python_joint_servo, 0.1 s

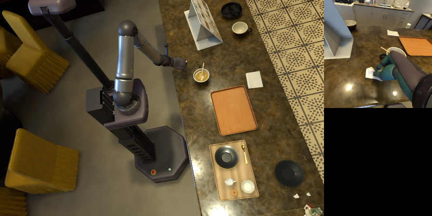R joints -64 50 -12 118 51 -30 37, 413 339 98, 17 45 -88, 93 -38 -1, 0, tips 16 37 126, 17 53 126, 6 44 68, -10 42 61, -22 40 55. Torso joints 973. Base. Camera 440 -691 1532, -14 44 -89, 97 -13 -21
arm.servo_j([-1.109, 0.878, -0.203, 2.055, 0.883, -0.527, 0.651])
arm.gripper.move(0.000)
arm.move_thumb(0.016, 0.037, 0.126)
arm.move_index(0.017, 0.053, 0.126)
arm.move_middle(0.006, 0.044, 0.068)
arm.move_ring(-0.010, 0.042, 0.061)
arm.move_little(-0.022, 0.040, 0.055)
torso.move(0.973)
base.move(0.000, 0.000, 0.000)

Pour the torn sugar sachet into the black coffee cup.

arm.servo_j([-1.002, 1.067, -0.096, 1.989, 0.701, -0.757, 0.906])
arm.move_thumb(0.016, 0.049, 0.123)
arm.move_index(0.018, 0.044, 0.123)
arm.move_little(-0.021, 0.040, 0.054)
